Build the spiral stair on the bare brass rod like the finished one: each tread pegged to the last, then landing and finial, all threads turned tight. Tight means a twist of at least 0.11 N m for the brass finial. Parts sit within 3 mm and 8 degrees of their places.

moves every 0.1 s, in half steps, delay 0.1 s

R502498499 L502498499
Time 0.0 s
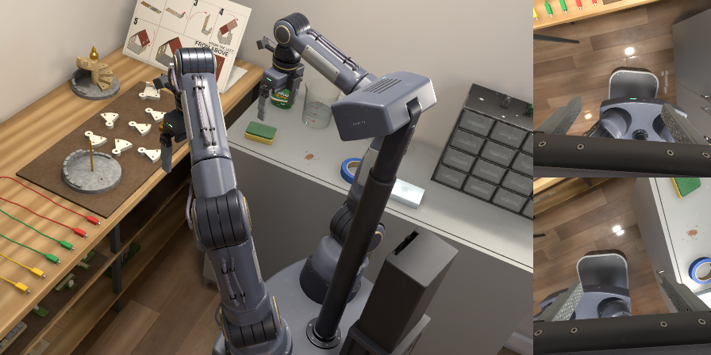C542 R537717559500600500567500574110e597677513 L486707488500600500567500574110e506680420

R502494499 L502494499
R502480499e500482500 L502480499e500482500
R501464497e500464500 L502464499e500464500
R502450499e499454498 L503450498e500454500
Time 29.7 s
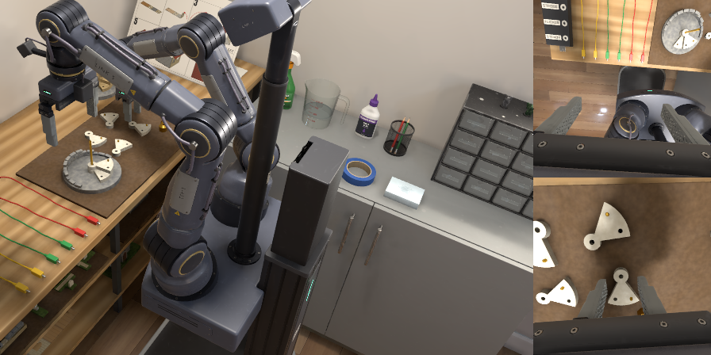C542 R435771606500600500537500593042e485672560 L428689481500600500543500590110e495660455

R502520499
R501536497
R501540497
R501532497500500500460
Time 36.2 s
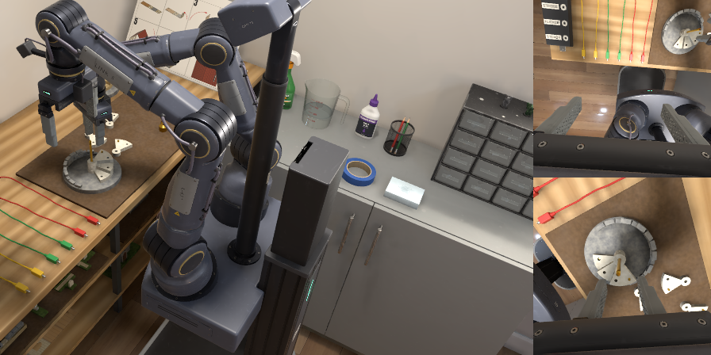C542 R423749554500600500435500576042e497665547 L428689481500600500543500590110e495660455

R561512592500540500500e542486531
R563524595500542500500e535490533
R562526594500540500500e530492531
R565526594500542500500
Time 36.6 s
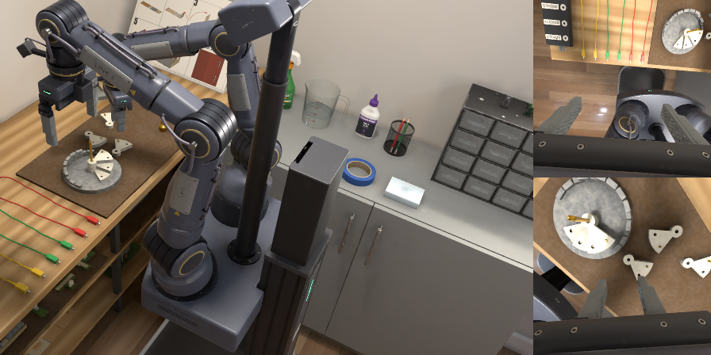C542 R435753573500600499460500592042e505663554 L428689481500600500543500590110e495660455

R564526593500542500500
R561526592502540499500
R560526590502540499500
R562526594500542500500e504502523
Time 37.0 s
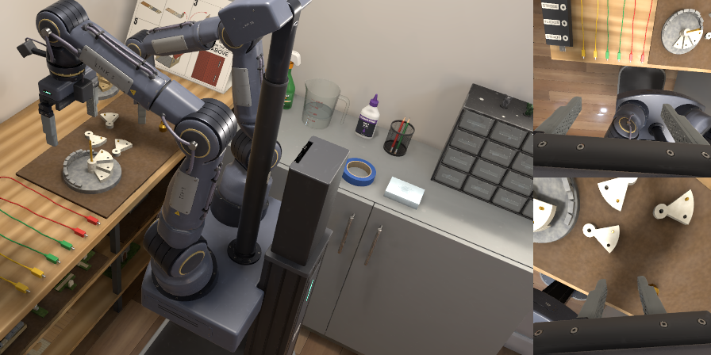C542 R448759593500600500490500600042e509662561 L428689481500600500543500590110e495660455

R561526592500540500500
R562526594502540499500
R564526593502540499500
R560526590500540500500
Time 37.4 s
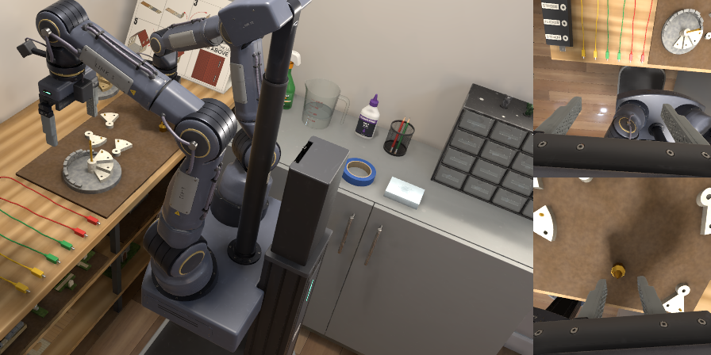C542 R461765613500600499520500598042e508663566 L428689481500600500543500590110e495660455

R559526588500540500500
R559524588502540499500
R551520575503534501500e473516530
R541516557500526500500
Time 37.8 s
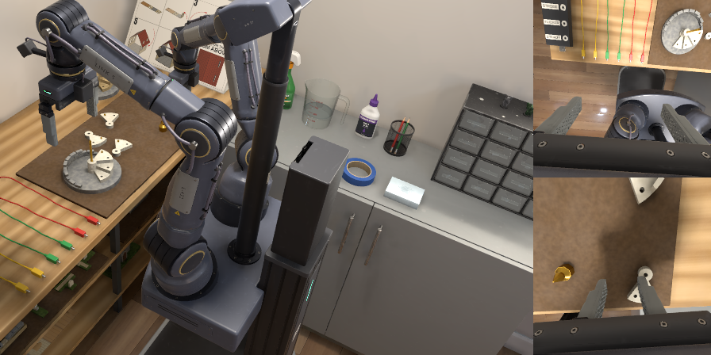C542 R473770631500600499546500589042e503667574 L428689481500600500543500590110e495660455

R526508536500516500500
R512504516
R504500502
hold
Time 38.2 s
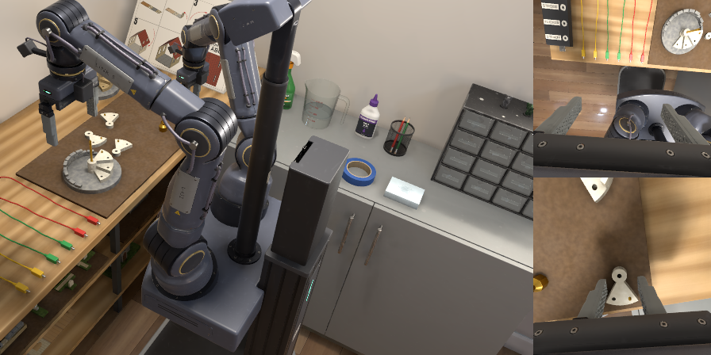C542 R477772636500600499552501585042e502668577 L428689481500600500543500590110e495660455

hold
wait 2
R500498496
hold
hold
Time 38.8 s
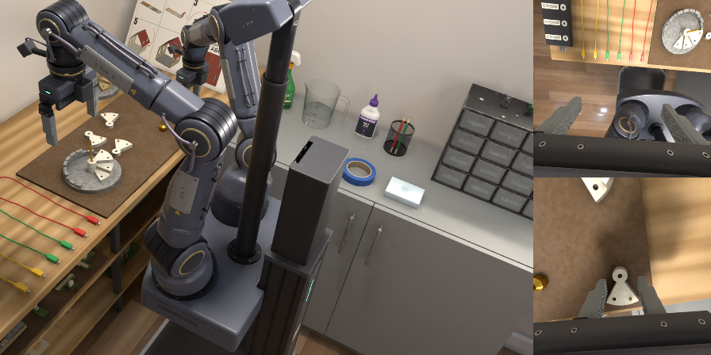C542 R476771635500600499552501585042e502668576 L428689481500600500543500590110e495660455

hold
R499514498
R496530498
R497538499
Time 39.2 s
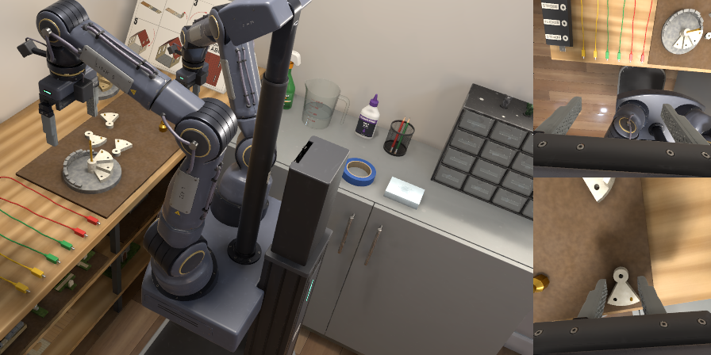C542 R476774635500600499552501585042e500669577 L428689481500600500543500590110e495660455

R499536498500500500460
R502520499502500499460
R501506497501500502460
R502498499501500502465
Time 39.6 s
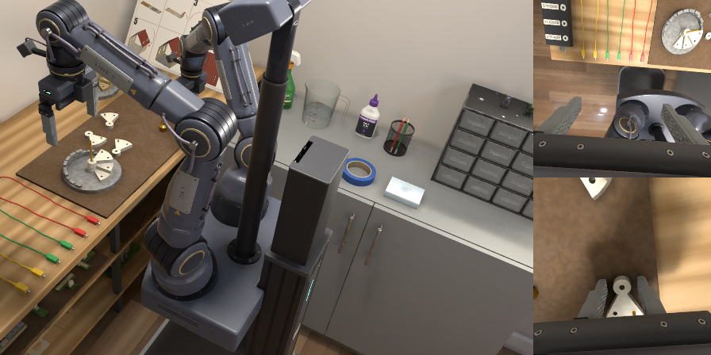C542 R476780635501600500552500585028e497671579 L428689481500600500543500590110e495660455

R502498499
hold
R501494497
R502478499500496500500
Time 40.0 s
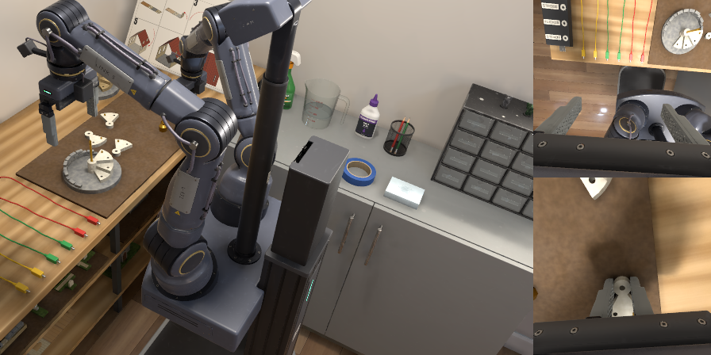C542 R476780635500600500552500585022e498670579 L428689481500600500543500590110e495660455

R502456499500488500500
R502430499500476500500
R501410497500466500500
R499398494500458500500e560478479
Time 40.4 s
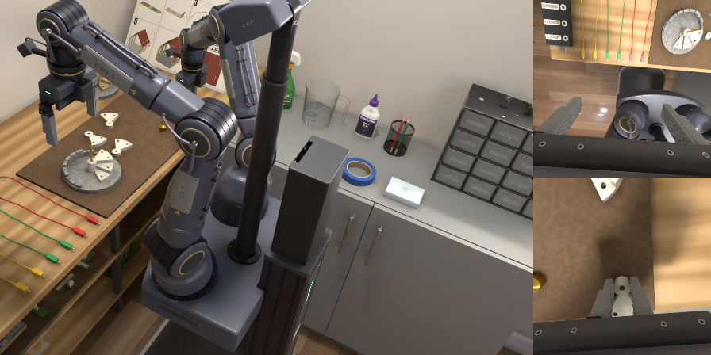C542 R476769635500600500542500591022e507666576 L428689481500600500543500590110e495660455

R494392485500450500500
R479404464499444498500
R466424441499442498500
R452452422500444500500
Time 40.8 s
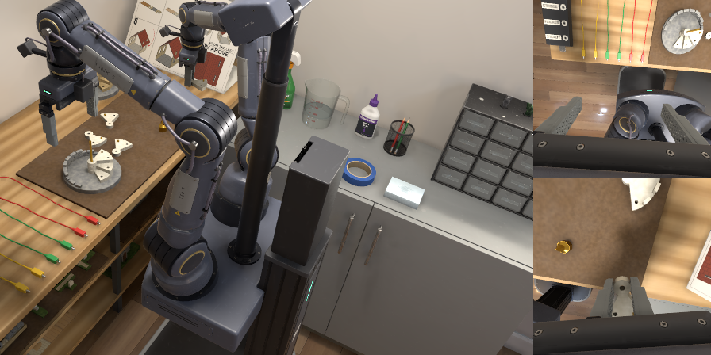C542 R473748630500600500506500600022e519663572 L428689481500600500543500590110e495660455

R445476410500448500500
R442492404500452500500
R442498404500454500500
R442498404500454500500e482496478
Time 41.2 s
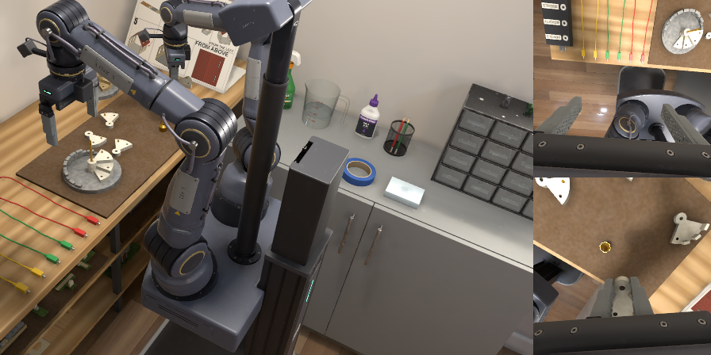C542 R461744612500600500468500595022e522662570 L428689481500600500543500590110e495660455

R442498404498456501500
R442498404498456501500
R443500406500456500500
R440498405500454500500
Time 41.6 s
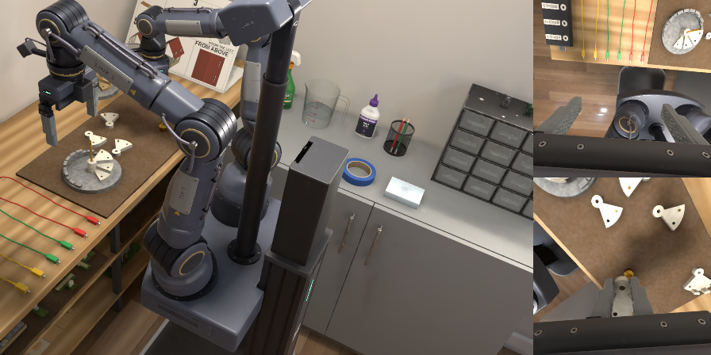C542 R448744592500600500439500580022e516661565 L428689481500600500543500590110e495660455

R439498404498454501500
R442498404498454501500e457504467
R443500403499454503500e455506464
R443500403501454502500e453508463
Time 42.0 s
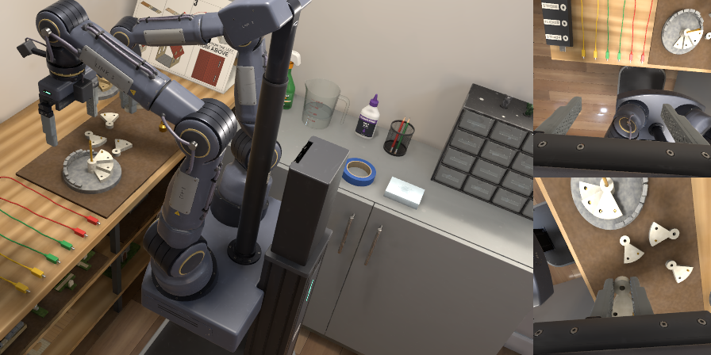C542 R435744572500600500416500555022e507662558 L428689481500600500543500590110e495660455

R444498408500456500500e452512466
R448500415500458500500e451514468
R452504422498462501500e455516471
R464510438498470501500
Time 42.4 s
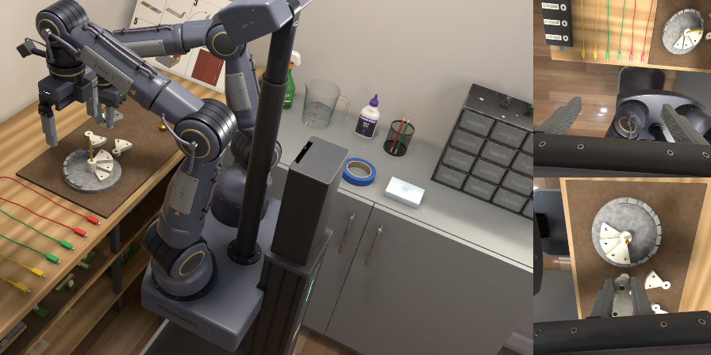C542 R422744553500600500403500525022e497665551 L428689481500600500543500590110e495660455

R479516464498480501500
R490512483500488500500
hold
R503498501501500502500
